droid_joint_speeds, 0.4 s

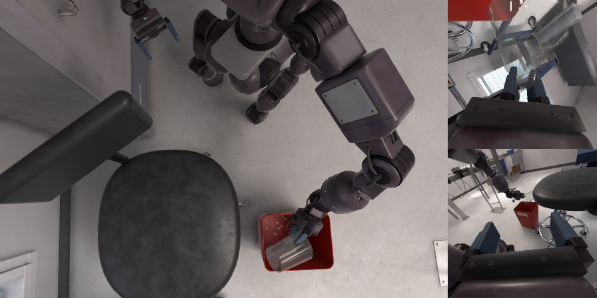R joints 2 40 -9 143 -81 42 -66, 398 -120 829, 25 96 -7, 96 -26 -6, 94. L joints 37 78 -73 74 -67 -44 129, 550 638 542, 87 18 -46, 15 78 60, 22. Torso joints 100. Camera 612 331 1695, -11 -10 -99, -66 75 0

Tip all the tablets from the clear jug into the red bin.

[0.00, 0.00, 0.00, 0.00, 0.00, 0.00, 0.00, 0.00, 0.28, 0.14, -0.14, 0.21, 0.58, 0.55, -1.01, 1.00, 0.000]
